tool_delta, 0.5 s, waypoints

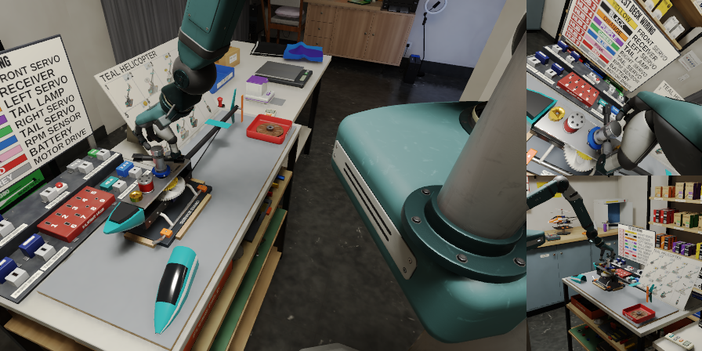R -216 417 582, 0 100 0, -87 0 49, 30, tips 16 16 110, 15 78 112, 6 44 66. Base. Camera 604, 3 63 78, 100 -5 0

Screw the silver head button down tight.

R497468488500500500518t500487515i500513513m500500509
